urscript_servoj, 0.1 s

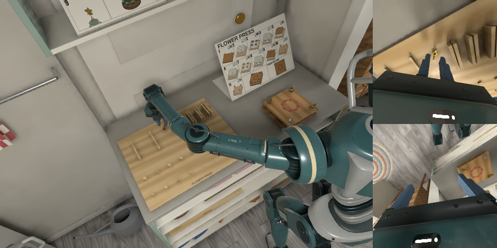R joints 156 51 -111 117 -41 101 -117, 286 -205 322, 0 0 -100, 0 100 0, 110. L joints 88 68 -87 43 -91 90 -42, 453 650 58, 1 0 -100, -30 -95 0, 23. Torso joints 344. Base. Camera -301 538 980, 62 0 -79, -15 -98 -12
servoj([2.7156, 0.8935, -1.9419, 2.0421, -0.7145, 1.7687, -2.0405]) # right
rq_move(0) # right
servoj([1.5370, 1.1813, -1.5203, 0.7520, -1.5850, 1.5660, -0.7341]) # left
rq_move(201) # left
set_torso([0.344])
set_base([0.000, 0.000, 0.0000])

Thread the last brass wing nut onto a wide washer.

servoj([1.4919, 1.1737, -1.5198, 0.7393, -1.5670, 1.5260, -0.7397]) # left
rq_move(222) # left
